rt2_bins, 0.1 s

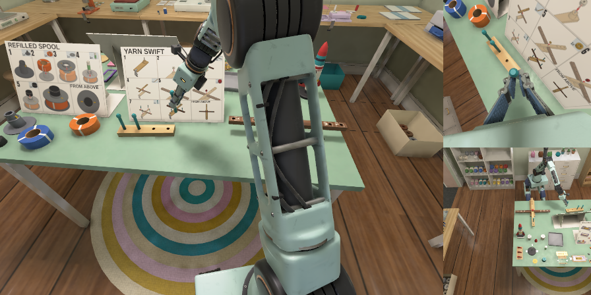R 647 190 159, 29 45 -84, 84 -55 -1, 11. Base. Camera -2 123 597, 67 -11 -74, -16 -99 0

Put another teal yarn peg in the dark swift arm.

0 124 108 132 128 126 121 255 128 128 128
